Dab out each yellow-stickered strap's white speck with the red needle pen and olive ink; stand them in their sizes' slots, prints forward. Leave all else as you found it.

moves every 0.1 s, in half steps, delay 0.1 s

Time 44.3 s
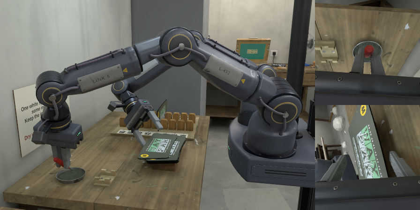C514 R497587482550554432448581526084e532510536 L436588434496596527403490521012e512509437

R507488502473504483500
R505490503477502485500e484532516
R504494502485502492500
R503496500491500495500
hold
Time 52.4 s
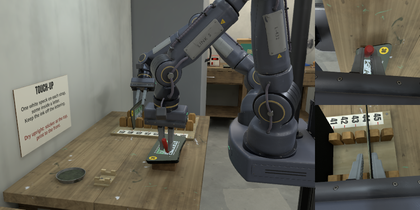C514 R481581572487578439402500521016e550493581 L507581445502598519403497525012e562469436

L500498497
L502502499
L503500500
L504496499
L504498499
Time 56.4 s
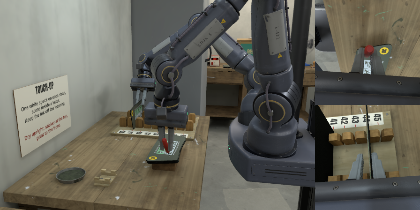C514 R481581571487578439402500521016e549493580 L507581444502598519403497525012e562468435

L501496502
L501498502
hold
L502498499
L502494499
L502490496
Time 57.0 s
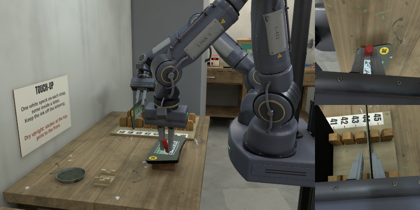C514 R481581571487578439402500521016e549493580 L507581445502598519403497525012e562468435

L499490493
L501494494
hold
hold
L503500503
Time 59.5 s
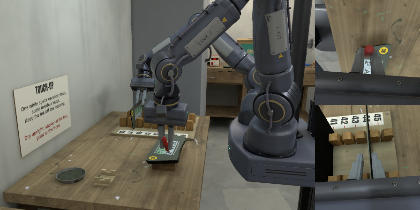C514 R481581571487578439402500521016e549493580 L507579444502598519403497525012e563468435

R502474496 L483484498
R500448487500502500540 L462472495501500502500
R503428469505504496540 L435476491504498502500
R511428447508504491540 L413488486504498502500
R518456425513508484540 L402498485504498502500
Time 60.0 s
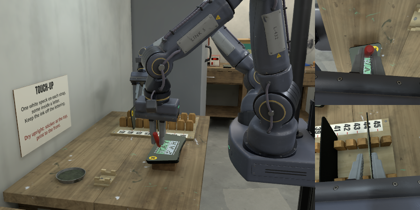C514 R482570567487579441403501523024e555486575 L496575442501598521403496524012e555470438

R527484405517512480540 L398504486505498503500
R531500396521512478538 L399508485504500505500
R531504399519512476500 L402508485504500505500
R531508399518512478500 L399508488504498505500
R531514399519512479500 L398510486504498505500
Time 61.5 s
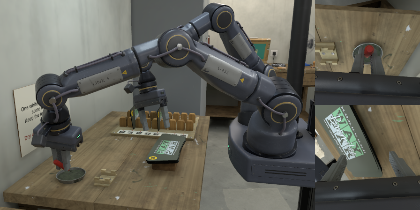C514 R500584490522595480423530556084e555489519 L436590434496596528403490521012e511510439

R505540465
R502532477
R502518490
R502506499
hold
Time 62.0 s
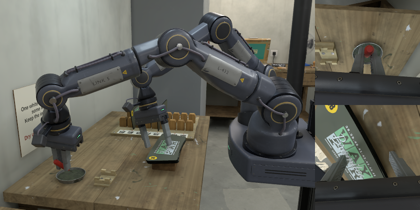C514 R501594481525595482425531558084e551497512 L436590434496596527403490521012e511510439

hold
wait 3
R503496503 L504496502
hold
hold
hold
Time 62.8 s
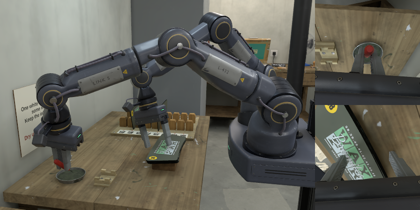C514 R501593481524595481425531558084e552497512 L437590434496596527403490521012e511510439

R503506503 L501500502
R501510504500502500500 L501504502
R500510503 L503506500
R500506503 L503506500
R497502503 L504504502
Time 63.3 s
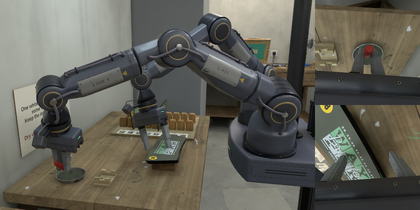C514 R501595481525595481425531559084e551498512 L436591434496596527403490521012e511510439

R488502505 L503502503
R482502507 L501502502
R481502508 L501502502
R478502508
R478502508
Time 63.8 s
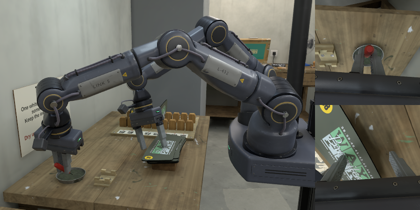C514 R497595482525595481425532559084e548500513 L437592434496596528403490521012e511511439

R482502507
R487500506
hold
hold
hold
R504494499489502496500 L501494502
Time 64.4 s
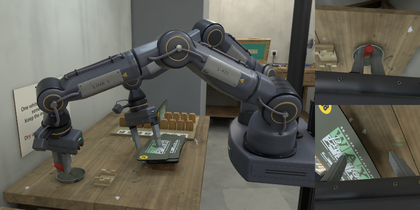C514 R493595483525595481425531559084e546503513 L437592434496596528403490521012e511511439

R506488498477502488500 L501488502
R509482498470502483500 L503480503
R509482498469502481500 L504478502
R510482497469502481500 L503484500
R509482498469504481500 L503492500
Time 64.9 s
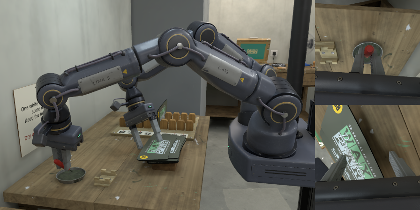C514 R495593482535586462431551552084e540504522 L436589434496596527403490521012e511510440

R507484499466504481500 L503496500
R507484499466502481500
R507484499468502480500
R508484501468504480500
R508488501469504481500
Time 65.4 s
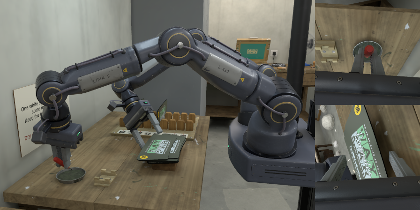C514 R496588481547563438444576534084e533510534 L436588434496596527403490521012e511509439

R508488501468502483500
R506488501470502483500
R505490503477502485500
R504494502485502492500
R503496500491502495500
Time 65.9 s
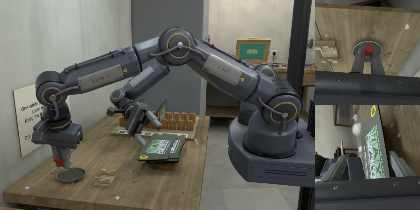C514 R497586482554536424458590513084e528518543 L436588434496596527403490521012e511509439

hold
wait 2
R503498503500500500460
R503498503500500500460
R504500502500500500460
R503500500
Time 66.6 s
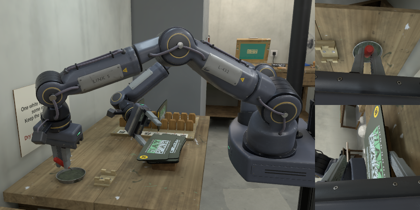C514 R497585482554531422461591509084e527520544 L436588434496596527403490521012e511509439

R501498502500500500460
R501498502500500500460
R504498502500500500460
R504498502498500501463
hold
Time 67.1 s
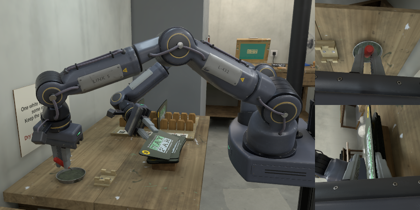C514 R498585482554531422461592510023e527520544 L436588434496596527403490521012e511509439

hold
R501500502501500502500
hold
R502494506502500506500
R507480515503500513500
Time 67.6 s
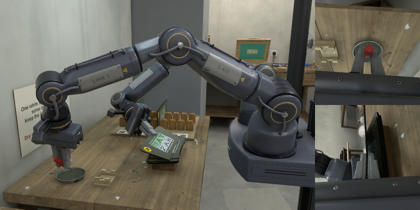C514 R498585482554531422461592509002e527519544 L436588434496596527403490521012e511509439

R513462525505498522500
R519448536507498528500e540418511
R524446548508498532500e550410516
R528452555507498533500e554416525
R530460564507498533500 L508488509498500501500
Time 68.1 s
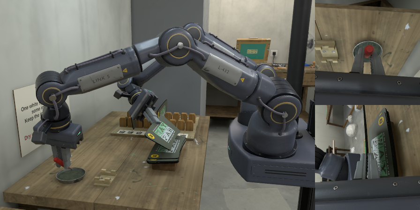C514 R502574491545548424440579514002e539497549 L436588434496596528403490521012e511509439

R533472571508500532500 L516472523496498501500
R537482576510500534500 L526456541494498499500
R541488581508498535500 L538446562492500499500e532442551
R540492583508498535500 L546450574489500499500e541436559
R539492585508498532500 L552460582489500499500e543442555
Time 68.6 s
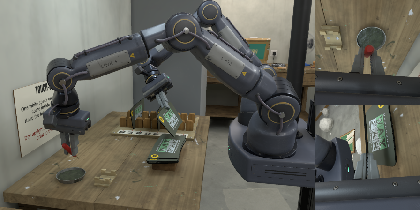C514 R511568511527565429418554519002e559479560 L443579445496597522403491521012e520495450

R539492585508498532500 L555468585490500498500
R540494586510500534500 L554470587489500496500
R540492586510500534500 L554470587489500496500
R540492586508498535500 L556470589489500499500
R539494582507498530500 L555472585489498499500
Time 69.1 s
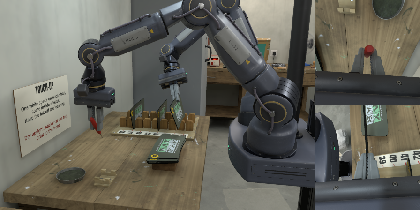C514 R521566534504575434405524522002e581471572 L457571468498599512403495522012e533483463

R540496583507500528500 L556470589490498498500
R538500577505500522500 L553472583490500498500
R535504570504500515500 L549474578490500498500
R530506558503500510500 L543478568490500498500
R524506545502500506500 L532482548
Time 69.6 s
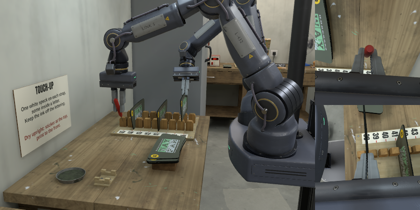C514 R531566554488577438402503522002e595469578 L470564489499600503402499521012e543478473

R516504526 L520488527497500500500
R508502509 L508496509
hold
hold
hold
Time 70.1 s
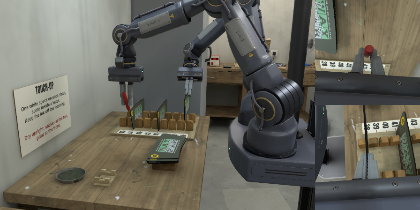C514 R534568561487578438402500522002e597469579 L474562496500600500402500521012e546478477

hold
hold
R501498494 L502498496
hold
L500500497
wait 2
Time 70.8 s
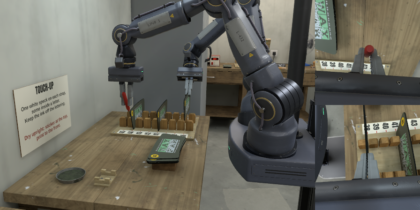C514 R534568560487578438402500522002e597469579 L474562496500600500402500521012e546478477

R502514499501500502500 L523506486504500499500
R502528499 L545514473507502499500
R503538497 L566520458510502500500
R502542499 L581526451510502500500
R502538499 L586530447512502498500
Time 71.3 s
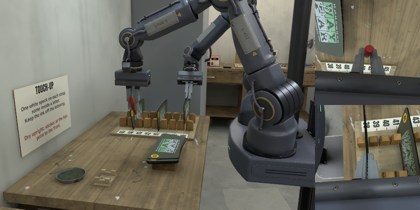C514 R534573560486578439402500522002e593470579 L482565491500600505402499522012e551473470

R502530499 L587532446512502498500e546474436
R502522499 L589530444512502498500
R502516499 L589530447512502498500
L577530455510502500500
L562528462507502499500
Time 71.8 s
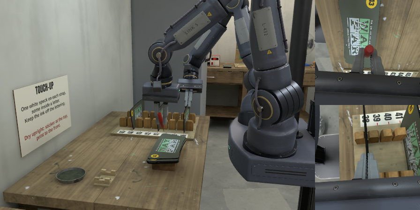C514 R534581560486578439402500522002e586472580 L506573477501599516403497524012e564466450

L545526473
L533524480
L517514489
L506502495
hold
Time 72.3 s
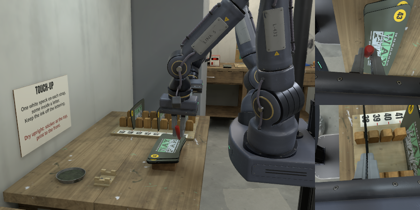C514 R534581560486578439402500522002e586472580 L517580470501598519403497524012e568466442

hold
hold
hold
L501498502
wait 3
R502498499
hold
hold
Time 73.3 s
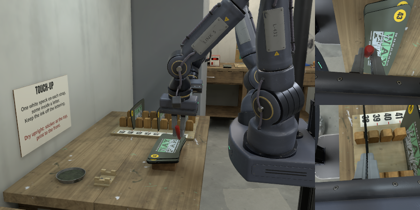C514 R534581560486578439402500522002e586472580 L517580470501598519403497524012e568466442

hold
R503500500500500500514 L501502504
R503502500 L501506507
L501506504
R502502499 L503504500
L502504499
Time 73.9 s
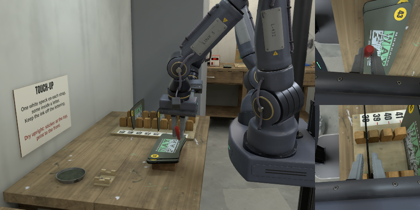C514 R534581560486578439402500522016e585472581 L517581471501598519403497524012e567466444

R502500499500498500500 L502504499
L503500500
L504498499
L504498499
L504502499
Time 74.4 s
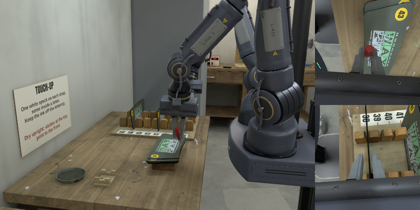C514 R534581560487578439402500521016e585472581 L517582471501598519403497524012e567466444

L503500500
L503498500
L501498502
L501502502
L501500502
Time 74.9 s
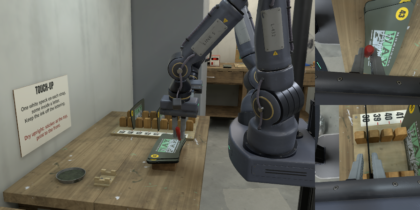C514 R534581560487578439402500521016e585472581 L517582471501598519403497524012e567466444

L501498502
hold
L500502500
L502500499
L502498499
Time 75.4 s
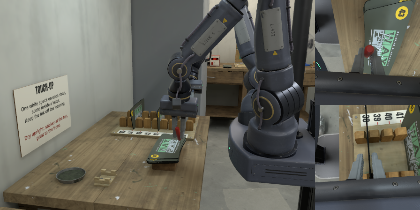C514 R534581560487578439402500521016e585472581 L517582472502598519403497525012e567466444

L500498497
L499500498
L502498499
L502494499
L502492496
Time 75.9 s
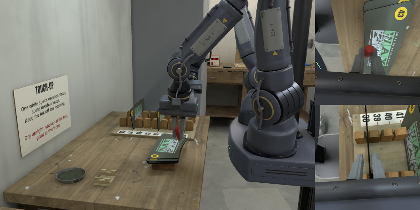C514 R534581560487578439402500521016e585472581 L517581471501598519403497524012e567466444

L501490492
L502494493
hold
hold
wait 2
R502476496 L485486492
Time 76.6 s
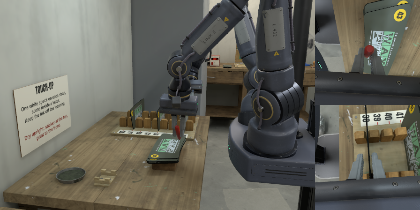C514 R534581560487578439402500521016e585472581 L517580470501598519403497524012e568466443

R500452490500502500540 L466474484
R492434475503502497540 L444474473503498500500
R486430457506504492540 L427482465504498502500
R475452438514508486540 L416494461
R463478421519512479540 L410502457503500503500
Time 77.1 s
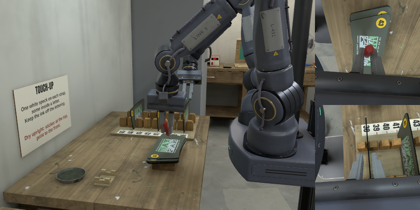C514 R532569555488580441403502523016e595469578 L506576465501598521403496523012e564467444

R460498414521514475540 L410506457504498505500
R461504413521514475540 L412504459
R461510413519514476540 L412504459503500503500
R463514414519514479534 L412506459504500502500
R464520416517512480500 L413506461505498503500
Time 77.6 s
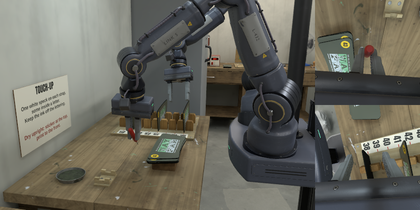C514 R520568530502592460409519537072e580469562 L478577453499597524403493523012e541476449

R464526413516510482500 L413504461
R464532413516510482500 L412506459503498503500
R466534419514510483500 L414508462503500503500
R466538419511510485500 L417516462503500503500
R468540420513508487500 L422526466
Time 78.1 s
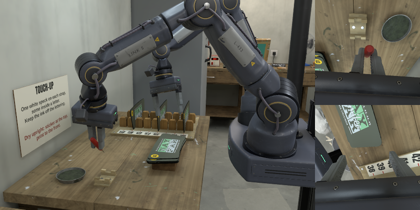C514 R511575509515595473417527548084e564475544 L456579443497596526403491522012e526488447

R469542425511508488500 L432534471
R473544429510506490500 L443536475
R481544443506504492500 L458532483
R490542456503504495500 L473524489
R497538471 L487510497500500503500
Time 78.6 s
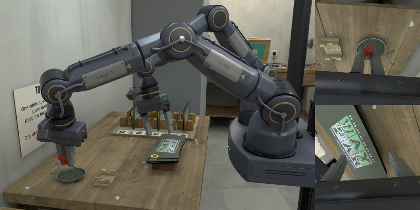C514 R502589488525595482423531556084e550492523 L437589435497596527403491522012e511510441

R499532480 L497502500
R501518492
R502504499
hold
hold
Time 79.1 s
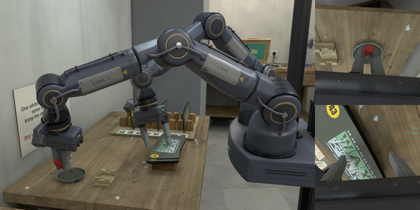C514 R502594484525595481424531557084e548495521 L436590434496596527403490521012e511510441

hold
hold
R502498506 L504496502
hold
hold
L503498503
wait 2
R503504503 L501500502
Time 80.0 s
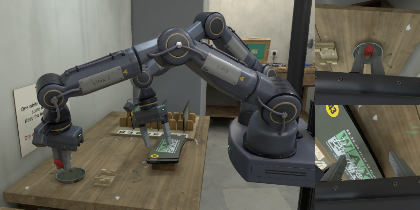C514 R502594485525595481424531557084e548495521 L436590434496596527403490522012e511510441

R503510503 L501504502
R501510502 L503506500
R501506502 L504506502
R495502504 L504504502
R488502505 L501502502
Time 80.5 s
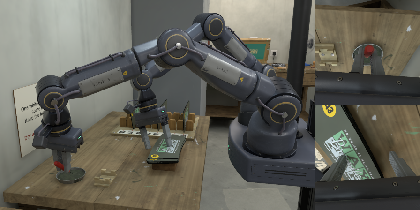C514 R502596485525595481424531557084e547496521 L436591434496596527403490521012e510511441

R482502507 L501502502
R478502508 L501502502
R478502508
R479502507 L503500500500498500500
R482502507
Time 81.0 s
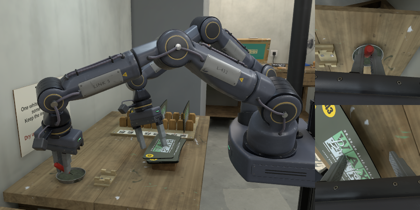C514 R497596486526595481424532557084e544499521 L436592434496596528403490522012e510511441

R487502506 L503500500500500500500
hold
hold
hold
R501494502491502495500 L503494503
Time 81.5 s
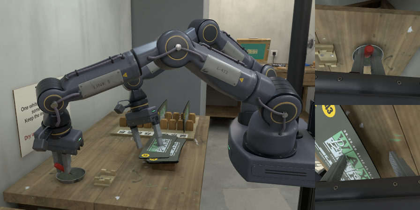C514 R494596486526595481424532557085e543501522 L436592434496596528403490521012e510511441

R506488501478504489500 L503486503
R508482501472504485500 L503480503
R510480500469502481500 L503478500
R507482499466504481500 L503484500
R508484501468504480500 L501490502
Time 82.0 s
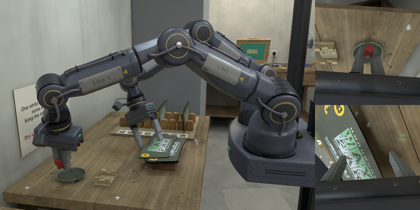C514 R495593486535586463430551551084e538502531 L437589434496596528403490521012e511510441

R511484501468504480500
R510484502468504480500
R510484502468504480500
R507484502466504481500
R507486502466504481500
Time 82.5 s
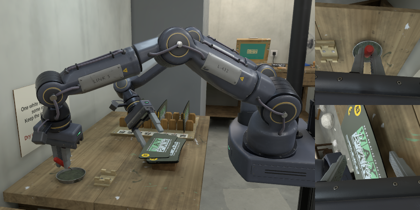C514 R497589486548560436445578531084e531511546 L436588434496596528403490521012e511510441

R508488504469504481500
R508488504473502483500
R505490503477502485500
R505494503484502490500
R505498503492502496500
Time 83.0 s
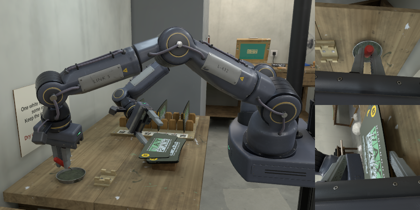C514 R498586486554536423458590513084e527519552 L436588434496596528403490521012e511510441

R504498502496500498500
hold
hold
R503498500501500502460
R503498500501500502460
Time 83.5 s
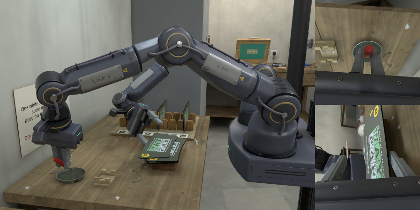C514 R499586487554531422461591509084e527521553 L436588434496596528403490521012e511510441

R501498502500500500460
hold
R503498500500500500460
R503498500500500500460
R503498500498500501460
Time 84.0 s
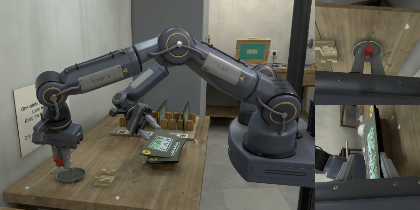C514 R499586487554531422460591509044e527520553 L436588434496596528403490521012e511510441

R503498503498500501460
R503498503500500500460
R501500502500500500470
hold
R503498500
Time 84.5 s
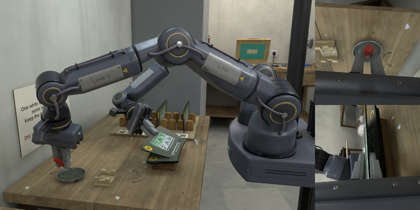C514 R499586487554531422460591509004e527521553 L436588434496596528403490521012e511510441

hold
hold
R501498502
R500478510502500509500
R498454520504500517500
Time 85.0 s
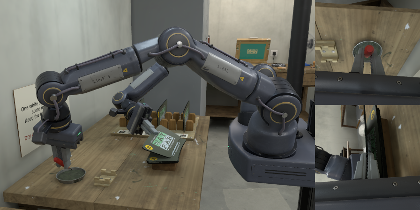C514 R499584487554532422459591510002e527518554 L436589434496596528403490521012e511510441

R500428531505500525500
R500412541506498529500
R498412554508498532500
R495422566510500534500 L504494505
R494440580508500535500 L511480517497500500500
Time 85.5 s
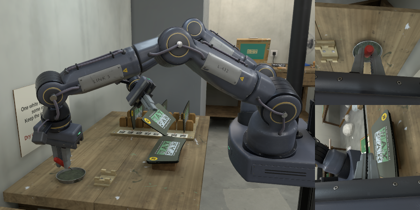C514 R497565497544549425438577514002e537500559 L436588434496596528403490521012e511510441

R493452594508498538500 L521464532494500499500
R492468603508498538500 L533450553492500499500e530444548
R492478606509498536500 L545446570490500500500
R493482607509500536500 L550454583489498499500
R492482606509500536500 L555466585490498498500
